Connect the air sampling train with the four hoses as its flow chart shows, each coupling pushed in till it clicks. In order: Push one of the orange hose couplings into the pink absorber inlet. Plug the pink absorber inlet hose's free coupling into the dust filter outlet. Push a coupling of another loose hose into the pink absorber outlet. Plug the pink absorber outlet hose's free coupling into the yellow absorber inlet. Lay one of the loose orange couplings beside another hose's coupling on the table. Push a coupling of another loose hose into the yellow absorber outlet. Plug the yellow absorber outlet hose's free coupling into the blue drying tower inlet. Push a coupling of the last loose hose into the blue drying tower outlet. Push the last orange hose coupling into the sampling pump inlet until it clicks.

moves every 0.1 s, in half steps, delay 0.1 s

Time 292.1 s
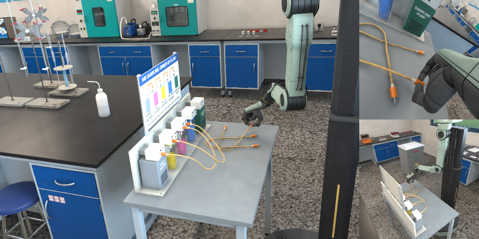C523 R587715700495600495427500568000t522542628i524568631m508554576r487552567e613640602

R528508436500536500500
R525512437500534497500
R524516436498532499500
R520518441500530500500
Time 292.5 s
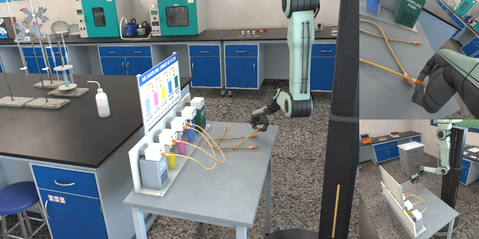C523 R593716686494600496447500585000t522542628i524568631m508554576r487552567e612639582

R515524447501526498500
R510528458501520498500
R507530473500514500500
R503526485498508499500t503516492i504483489
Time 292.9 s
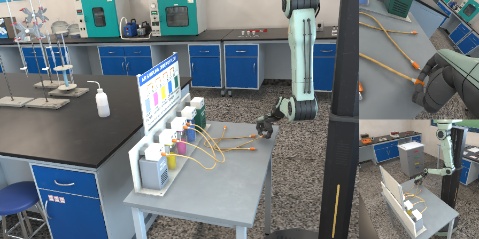C523 R597721675493600498465499594000t522542628i524568631m508554576r487552567e611635568

R502516494t501505498i501494497
Rt500499500i500500501
Ri500501500
hold
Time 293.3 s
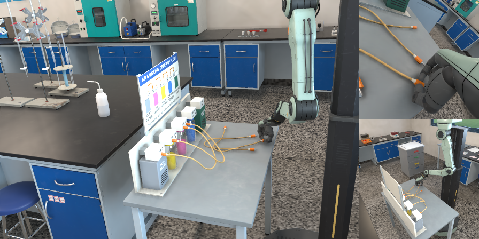C523 R598725673493600498469500595001t522541628i524569631m508554576r487552567e611635567

Rt500500499i500501499
Rt500497499i500503499
Rt500493500i499508499m500499504r500498503
Rt500492501i499509499m500499507r500497507
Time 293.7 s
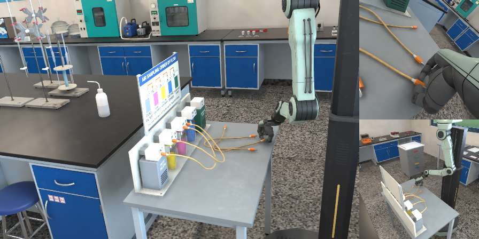C523 R598725673493600498469500595004t522540627i524571631m508554576r487552567e611635567

Rt500496501i499505500m500500507r500497508
Rm500500507r500499507
Rm500500506r500500505
Rm500500505r500500503
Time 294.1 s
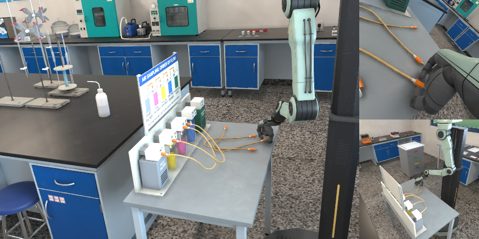C523 R598725673493600498469500595014t522533628i523579630m508553584r487549576e611635567

Rm500500503
hold
R500496500r500500501
R500476500
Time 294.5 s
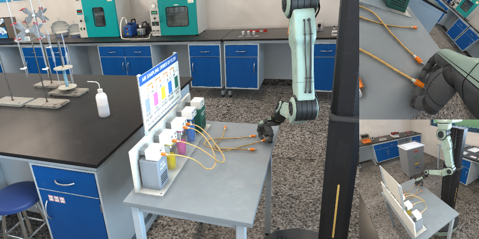C523 R598724673493600498469500595013t522533628i523579630m508553589r487549579e611635567

R497456500
R494448505500490497500
R490452510497478493500
R485466514493470493500
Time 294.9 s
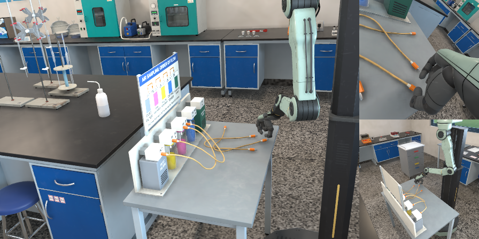C523 R597715673495600497464501593014t522533628i523579630m508553589r487549580e611634566

R484478513491466491500
R482482514493464490500
R483484517494464491500
R484488518496464492500
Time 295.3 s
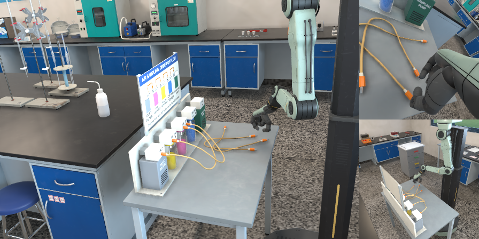C523 R593710676504600492441509580014t522533628i523579630m508553589r487549580e613637573

R484494516495464494500
R485496514493464493500
R486496512493464493500
R487498511495464494500
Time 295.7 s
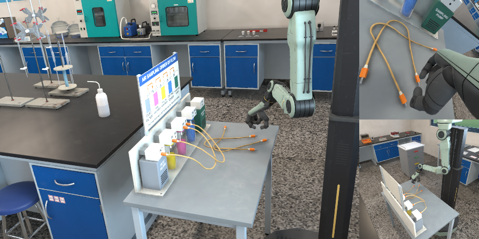C523 R591708679513599491422516560014t522533628i523579630m508553589r487549580e614639583

R487498511495464494500
R487498511493464495500
R487500511493464495500
R489500512495464497500
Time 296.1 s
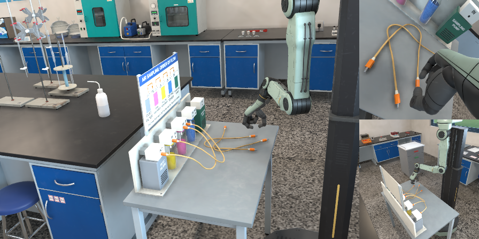C523 R588708681520598492409522535014t522533628i523579630m508553589r487549580e613640594

R490498510495464497500
R489498509493464495500
R490500510493464495500
R490500510495464497500
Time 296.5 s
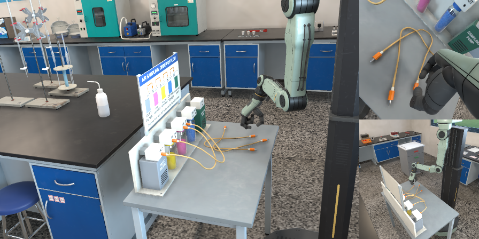C523 R586708684526596495404526507014t522533628i523579630m508553589r487549580e612640604

R489500509495464497500
R491500509495464497500
R491498509494464498500
R491498509494464498500
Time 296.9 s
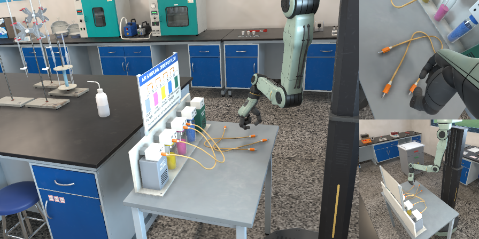C523 R584708686530596499407529479014t522533628i523579630m508553589r487549580e610639613

R491500509494462498500
R493500507494462498500
R493500507494464498500
R493500507493464500500
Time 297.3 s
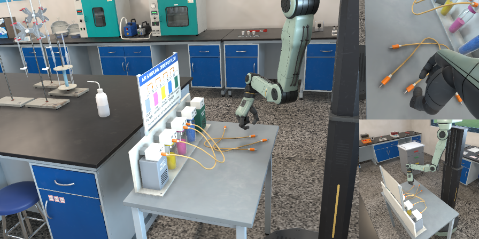C523 R582708688531595504417529451014t522533628i523579630m508553589r487549580e608637621

R493498507493464500500
R493498507493464500500
R493500507493464500500
R493500507493464500500
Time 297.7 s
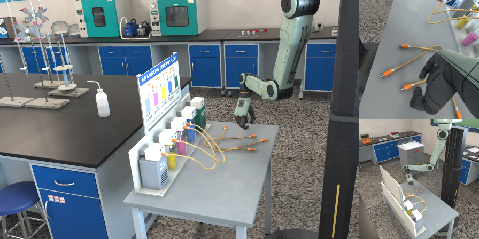C523 R580708690529595507435525429014t522533628i523579630m508553589r487549580e604635629

R494500505492464501500
R495502504492464501500
R495504504490464500500
R494508501490466500500
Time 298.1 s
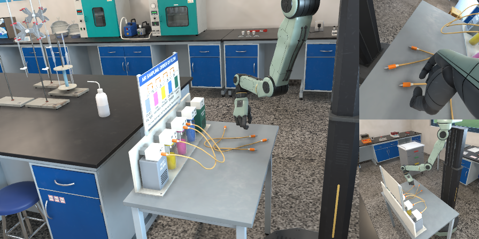C523 R579708691526596509458520412014t522533628i523579630m508553589r487549580e601632635

R497510500490466500500
R498512499489464502500
R500514497489466502500
R500516493489470502500
